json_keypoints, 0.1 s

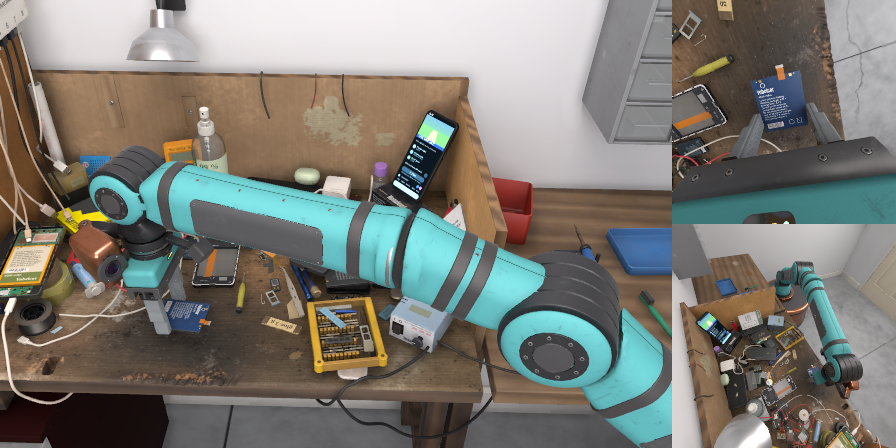R 394 951 55, -3 -8 -100, -100 9 2, 60. Camera -267 688 745, 79 2 -62, 3 -100 1
{"arm": {"points": [397.6, 960.3, 174.3, 433.9, 947.2, 53.8, 354.2, 954.7, 55.6]}}

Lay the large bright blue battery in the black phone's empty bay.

{"arm": {"points": [412.9, 953.3, 178.6, 445.0, 949.9, 57.8, 375.1, 940.5, 60.1]}}
